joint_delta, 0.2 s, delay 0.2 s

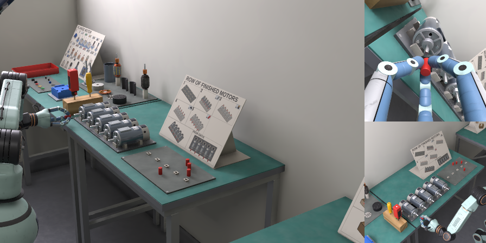R joints -69 64 74 71 -80 20, 406 575 844, 99 0 -11, 5 -87 49, 10, tips 0 -11 146, 11 7 146, -12 7 146. Torso joints 165. Base. Camera -421 -1660 1722, 52 78 -36, 83 -55 0

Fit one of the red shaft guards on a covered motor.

R501502495499502497490t500507497i491496495m509496496 B500500500
